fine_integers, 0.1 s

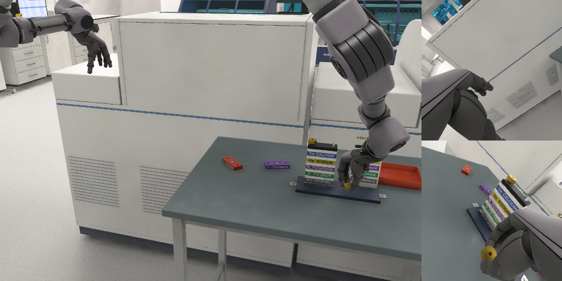R 249 -488 90, 0 2 -100, 87 49 1, 19, tips 15 29 124, 22 64 125, 5 63 125, -12 43 56, -28 40 51. L 397 395 359, 0 0 -100, -100 0 0, 96, tips 15 12 123, 26 -105 124, 5 -106 125, -16 -106 122, -40 -102 103. Base. Camera -784 -376 628, 89 26 -38, 28 -96 -1
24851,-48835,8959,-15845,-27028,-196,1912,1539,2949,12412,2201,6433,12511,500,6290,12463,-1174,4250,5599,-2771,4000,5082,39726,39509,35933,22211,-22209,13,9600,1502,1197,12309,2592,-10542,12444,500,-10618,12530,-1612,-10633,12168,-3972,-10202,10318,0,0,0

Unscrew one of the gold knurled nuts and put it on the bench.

24250,-49070,4959,-19368,-24673,-79,365,1835,5494,11432,2100,4927,12008,500,5294,12064,-1157,4219,5607,-2750,4008,5076,39742,39521,35941,22214,-22213,10,9600,1502,1196,12309,2592,-10542,12444,500,-10618,12530,-1612,-10633,12168,-3972,-10202,10318,-16,0,-4
